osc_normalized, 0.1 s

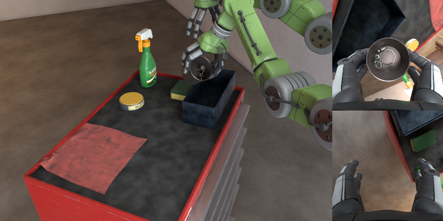R 623 -452 1155, 0 0 -100, 42 91 0, 126, tips 18 -74 147, 18 74 147, -18 74 147, -18 -74 147. L 569 -213 1112, 45 0 -89, 71 60 36, 71, tips 18 45 147, 18 -42 147, -18 -43 147, -18 44 147. Camera 257 683 1606, 36 -74 -57, -91 -41 -4

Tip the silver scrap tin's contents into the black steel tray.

[0.000, 0.000, 0.000, 0.000, 0.000, 0.000, -1.00, 0.000, 0.000, 0.000, 0.000, 0.000, 0.000, 0.000, 0.000, 0.000, 0.000, 0.000, 0.000, -0.008, -0.008, -0.005, -0.022, 0.000, 0.025, 0.11, 0.000, 0.000, 0.000, 0.000, 0.000, 0.000, 0.000, 0.000, 0.000, 0.000, 0.000, 0.000]
